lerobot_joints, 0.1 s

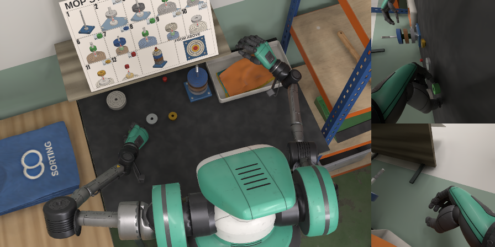R joints 46 5 5 46 115 -57 -104, 710 -119 134, 62 71 -34, 27 21 94, 20, tips 15 29 124, 21 64 125, 4 65 125, -12 64 122, -28 67 109. L joints 90 85 -124 121 -23 -27 42, 474 327 12, 65 40 -65, -53 85 0, 26, tips 15 -18 124, 15 -75 125, 6 -44 75, -10 -40 67, -22 -39 59. Torso joints 247. Base. Camera -278 143 1709, 41 -1 -91, -12 -99 -4
{"right_j1.pos": 46.0, "right_j2.pos": 5.1, "right_j3.pos": 4.8, "right_j4.pos": 45.8, "right_j5.pos": 114.8, "right_j6.pos": -57.5, "right_j7.pos": -103.8, "right_grip.pos": 21, "right_thumb_x.pos": 14.9, "right_thumb_y.pos": 29.2, "right_thumb_z.pos": 124.4, "right_index_x.pos": 21.2, "right_index_y.pos": 64.1, "right_index_z.pos": 125.3, "right_middle_x.pos": 4.1, "right_middle_y.pos": 64.6, "right_middle_z.pos": 125.1, "right_ring_x.pos": -12.2, "right_ring_y.pos": 64.3, "right_ring_z.pos": 121.6, "right_little_x.pos": -27.7, "right_little_y.pos": 67.2, "right_little_z.pos": 109.2, "left_j1.pos": 89.6, "left_j2.pos": 84.9, "left_j3.pos": -123.9, "left_j4.pos": 121.5, "left_j5.pos": -22.7, "left_j6.pos": -26.8, "left_j7.pos": 41.9, "left_grip.pos": 27, "left_thumb_x.pos": 14.9, "left_thumb_y.pos": -18.5, "left_thumb_z.pos": 124.2, "left_index_x.pos": 15.4, "left_index_y.pos": -75.2, "left_index_z.pos": 125.4, "left_middle_x.pos": 6.1, "left_middle_y.pos": -43.6, "left_middle_z.pos": 74.8, "left_ring_x.pos": -9.9, "left_ring_y.pos": -40.0, "left_ring_z.pos": 66.5, "left_little_x.pos": -21.7, "left_little_y.pos": -39.4, "left_little_z.pos": 59.4, "t1.pos": 247.1, "forward.pos": 0.0, "left.pos": 0.0, "turn_left.pos": 0.0}

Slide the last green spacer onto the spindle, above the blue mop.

{"right_j1.pos": 46.0, "right_j2.pos": 5.1, "right_j3.pos": 4.8, "right_j4.pos": 45.8, "right_j5.pos": 114.8, "right_j6.pos": -57.5, "right_j7.pos": -103.8, "right_grip.pos": 21, "right_thumb_x.pos": 14.9, "right_thumb_y.pos": 29.1, "right_thumb_z.pos": 124.8, "right_index_x.pos": 21.3, "right_index_y.pos": 64.3, "right_index_z.pos": 125.3, "right_middle_x.pos": 4.1, "right_middle_y.pos": 64.7, "right_middle_z.pos": 125.1, "right_ring_x.pos": -12.2, "right_ring_y.pos": 64.5, "right_ring_z.pos": 121.7, "right_little_x.pos": -27.7, "right_little_y.pos": 67.1, "right_little_z.pos": 109.2, "left_j1.pos": 89.6, "left_j2.pos": 84.9, "left_j3.pos": -123.9, "left_j4.pos": 121.5, "left_j5.pos": -22.7, "left_j6.pos": -26.8, "left_j7.pos": 41.8, "left_grip.pos": 21, "left_thumb_x.pos": 14.9, "left_thumb_y.pos": -23.5, "left_thumb_z.pos": 124.2, "left_index_x.pos": 15.4, "left_index_y.pos": -69.2, "left_index_z.pos": 125.5, "left_middle_x.pos": 6.1, "left_middle_y.pos": -43.6, "left_middle_z.pos": 74.9, "left_ring_x.pos": -10.0, "left_ring_y.pos": -40.0, "left_ring_z.pos": 65.9, "left_little_x.pos": -20.8, "left_little_y.pos": -38.8, "left_little_z.pos": 59.0, "t1.pos": 247.1, "forward.pos": -0.1, "left.pos": -0.3, "turn_left.pos": 0.0}
